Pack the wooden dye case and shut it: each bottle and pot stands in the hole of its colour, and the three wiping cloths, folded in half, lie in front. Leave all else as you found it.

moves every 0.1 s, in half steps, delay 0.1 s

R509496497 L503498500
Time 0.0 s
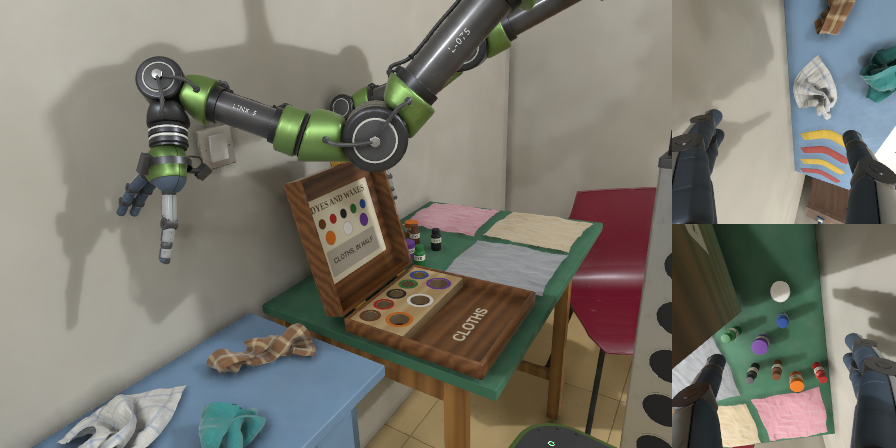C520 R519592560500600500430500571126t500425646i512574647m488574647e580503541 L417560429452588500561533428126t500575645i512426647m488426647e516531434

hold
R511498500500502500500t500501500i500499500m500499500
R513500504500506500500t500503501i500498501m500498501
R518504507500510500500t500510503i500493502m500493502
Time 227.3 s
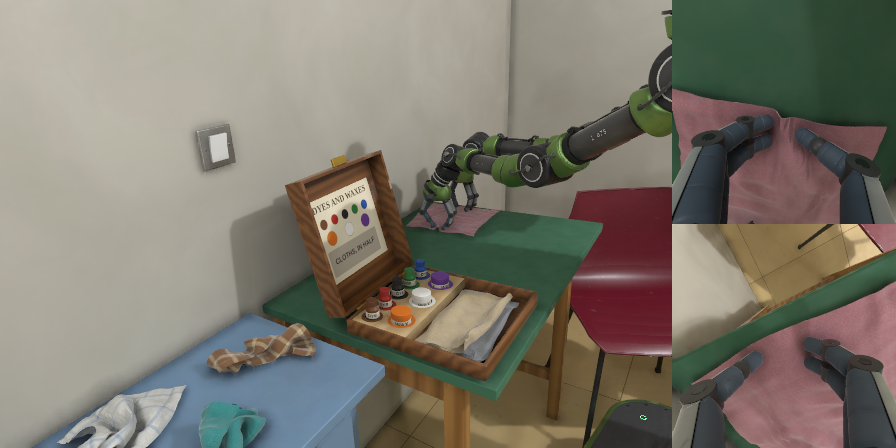C520 R604639649501600498552498415043t500468645i512528647m488529647e676575576 L574640608502600498415503552022t500519642i512481644m488481644e622573520

Rt500506499i500495499m500495499 Lt500513504
Rt500499500i500501500m500501500 L501506496t500514504i500493501m500494501
Rt500503500 Lt500514504
R500500500500500500500 L499500499500500500500t500515503i500495500m500496500
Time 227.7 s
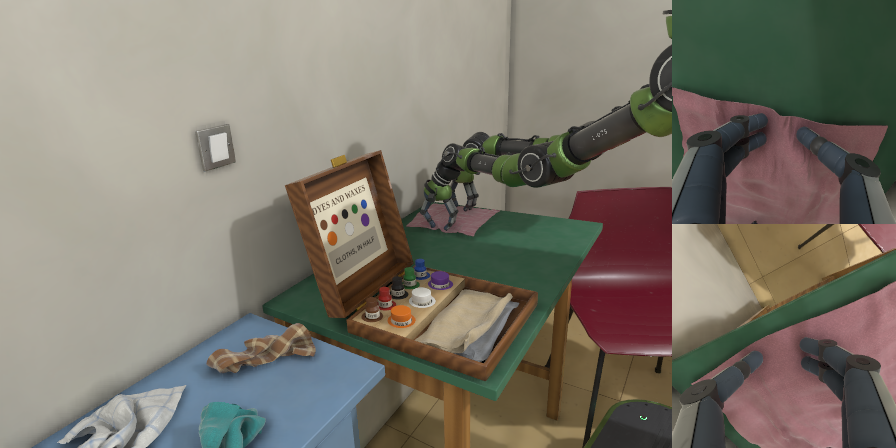C520 R604639649501600498552498415042t500468645i512526646m488527646e676575577 L574639607503600498415503552034t500523644i512472646m488472647e622573520

R500500500t500505500i500502500 Lt500516503i500499500m500499500
Rt500505500 L499502499t500515502m500501500
Rt500504500 Lt500513502i500502500
hold
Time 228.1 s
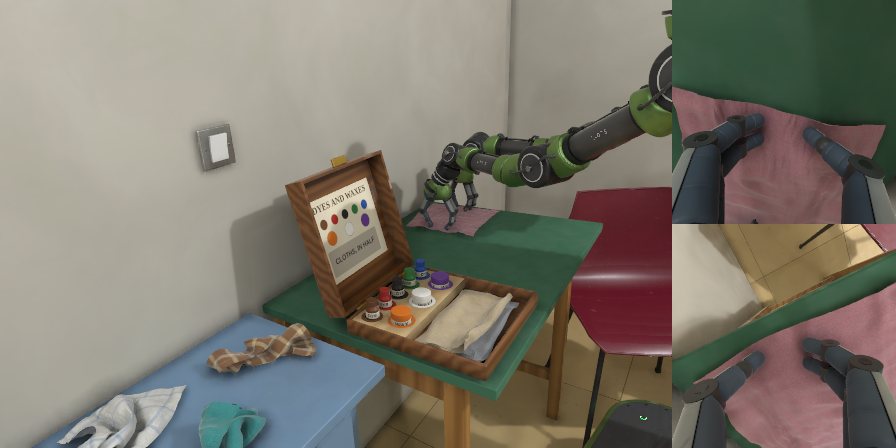C520 R604639649500600498552498415039t500471646i512528646m488528646e676575576 L574639608502600498415503552043t500532646i512471647m488472647e622574520

hold
Lt500508501
Rt500501500i500501500m500502500 Lt500508500i500499500m500498500
R500496497499500499500t500500499 L499500496
R500490497497500497500t500499500 L500494494500500497500t500508500i500498500m500497500
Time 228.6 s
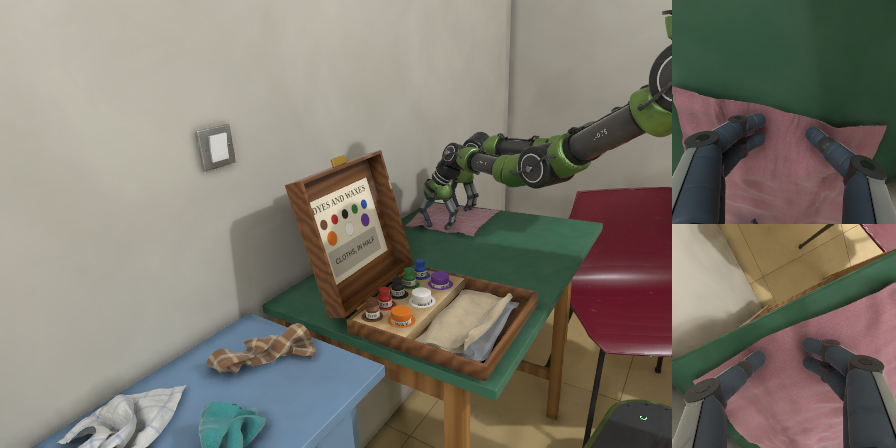C520 R604639649501600498552498415040t500471646i512529646m488529646e676575576 L574639608502600498415503552046t500534646i512471647m488471647e622574520

R506488492t500497500i500503500m500503500 L506492489t500508500i500497500
R514488486t500496500 L516492479t500504500m500498500
R517494483 L520496478t500498500
R511498489 L516498482t500493499
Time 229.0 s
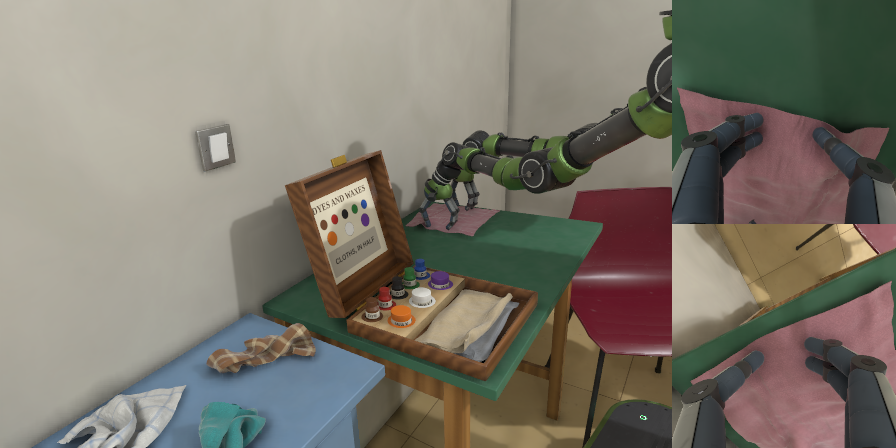C520 R605638648502600497552496415046t500468645i512531646m488531646e677578575 L576638605503600498415504552054t500541646i512469647m488469647e623578517

R506504494 L509504492t500492499
R500508497 L501510496
R500510497 L500512500
R500508497 L500510497
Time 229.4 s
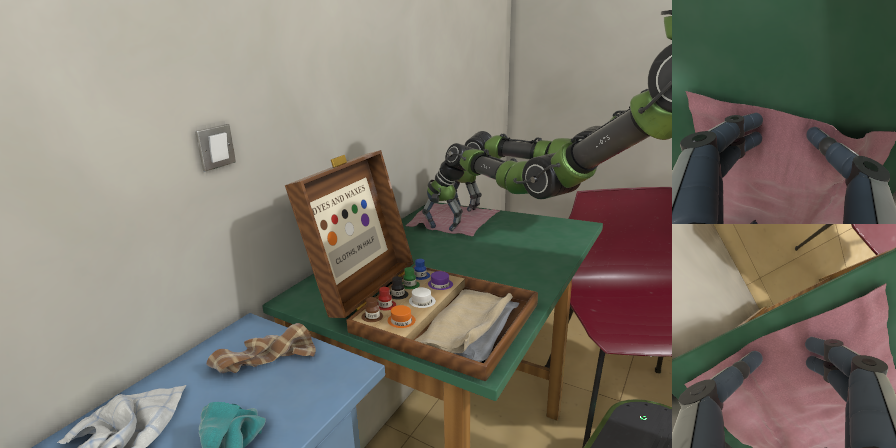C520 R605639647502600497552497415046t500468645i512531646m488532646e677578575 L576639605503600498415503552046t500532645i512469647m488469647e624579517

R501508496 L503512497
R503510497 Lt500500501
L503514497t500500501
Rt500500501
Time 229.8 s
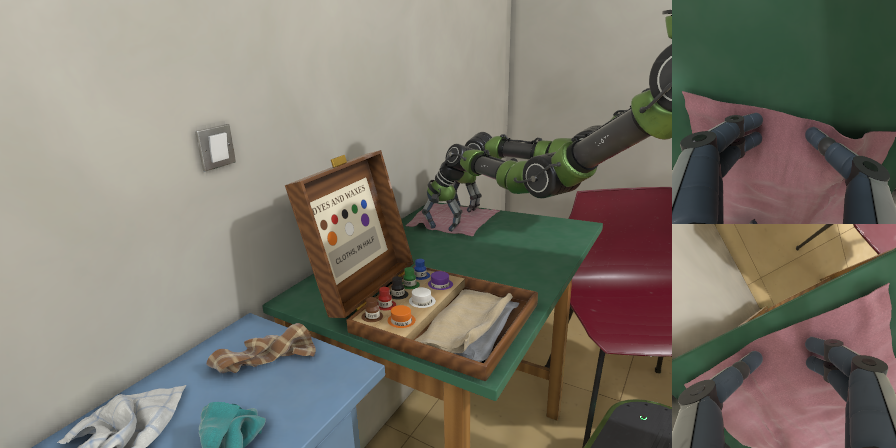C520 R605639647501600498552497415046t500468645i512531646m488532646e677578575 L576639605502600499414502552046t500532645i512469647m488469647e624579517

hold
Lt500499501i500501500m500501500
R501510496t500506499i500495499m500495499 Lt500492499i500507499m500507499
Rt500501500i500499500m500499500 Lt500484496i500513497m500513497
Rt500509498i500493499m500493499 Lt500481495i500515497m500515497
Rt500499501i500498501m500498501 L507512493t500481494i500512497m500512497
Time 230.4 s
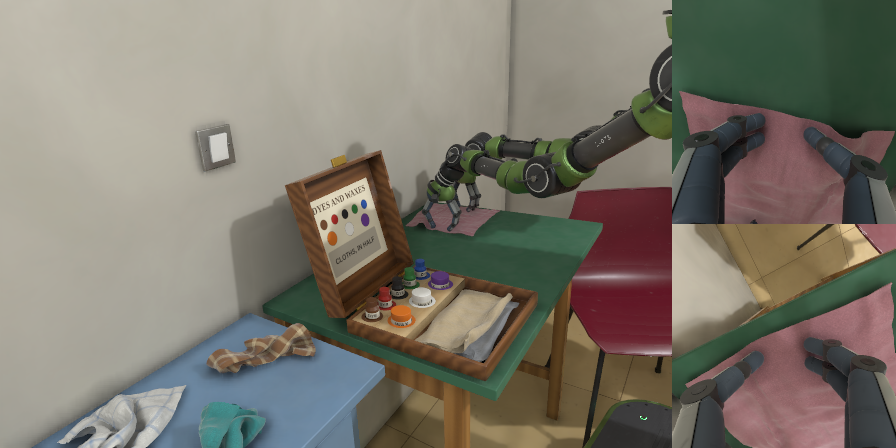C520 R605640648501600498552498415042t500470645i512529646m488529646e677578575 L576640605502600499414502552033t500527644i512477645m488477645e624579517

Rt500505500i500496500m500496500 Lt500488497i500507499m500507499
Rt500514497i500490498m500491498 Lt500496501i500503501m500502501
Rt500521494i500486496m500486496 Lt500503503i500500502m500499502
R504508496t500518495i500488497m500489497 Lt500504503i500498502
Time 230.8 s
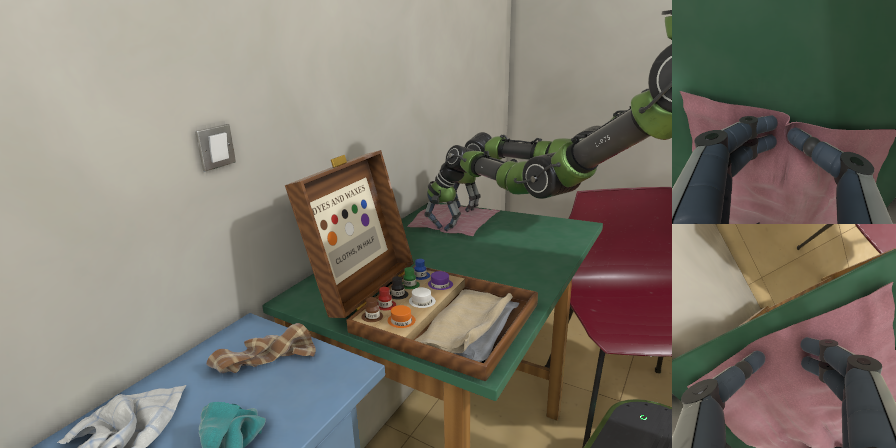C520 R605640648501600498552498415030t500475644i512523645m488523645e677578575 L577640605503600498415503552010t500513641i512485643m488485644e624579517

Rt500508499i500495500m500495500 Lt500505503i500498502m500498502
Rt500499502m500500501 Lm500497502
Rt500495503i500499501m500502502 Lt500505503i500497502
Ri500499501
